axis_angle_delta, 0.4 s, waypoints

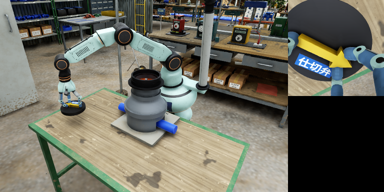R 530 -323 128, 1 -1 -100, 44 -90 1, 52, tips 0 -64 146, 16 11 147, -15 11 146. Base. Camera 1051 607 732, -70 -52 -49, -61 80 1

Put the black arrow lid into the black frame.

position: -6.2 8.0 11.5; rotation: 0.10 -0.01 -1.00 6.9; gripper: 3.7; thumb: 0.0 3.8 -0.4; index: -3.2 -2.1 -2.5; middle: 3.1 -2.1 -2.6
